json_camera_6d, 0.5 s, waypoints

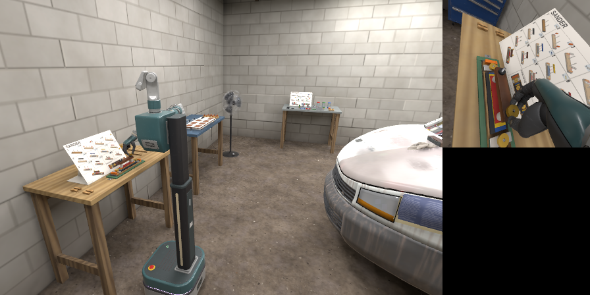R -712 44 1861, 1 94 33, -83 19 -52, 17, tips 14 31 124, 24 64 125, 6 63 125, -9 41 57, -21 41 52. Base. Camera 768, 0 -94 -33
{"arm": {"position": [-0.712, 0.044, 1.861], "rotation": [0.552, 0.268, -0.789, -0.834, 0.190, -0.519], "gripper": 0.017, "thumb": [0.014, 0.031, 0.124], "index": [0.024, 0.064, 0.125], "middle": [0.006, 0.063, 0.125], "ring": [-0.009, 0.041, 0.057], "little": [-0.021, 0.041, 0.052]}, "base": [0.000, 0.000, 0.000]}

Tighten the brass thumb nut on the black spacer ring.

{"arm": {"position": [-0.710, 0.045, 1.860], "rotation": [-0.105, 0.328, -0.939, -0.994, -0.027, 0.102], "gripper": 0.002, "thumb": [0.021, 0.059, 0.112], "index": [0.021, 0.048, 0.119], "middle": [0.005, 0.050, 0.119], "ring": [-0.010, 0.043, 0.056], "little": [-0.021, 0.042, 0.051]}, "base": [0.000, 0.000, 0.000]}
